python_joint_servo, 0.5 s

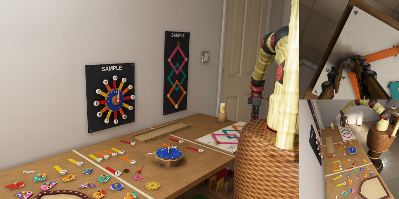R joints 52 61 20 47 0 51 -87, 509 -619 36, 0 -1 -100, -58 82 -1, 27. Torso joints 267. Base. Camera -316 890 527, 77 -61 -21, -62 -78 1
arm.servo_j([0.911, 1.064, 0.355, 0.813, -0.004, 0.897, -1.526])
arm.gripper.move(0.027)
torso.move(0.267)
base.move(0.000, 0.000, 0.000)

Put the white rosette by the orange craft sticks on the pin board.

arm.gripper.move(0.042)
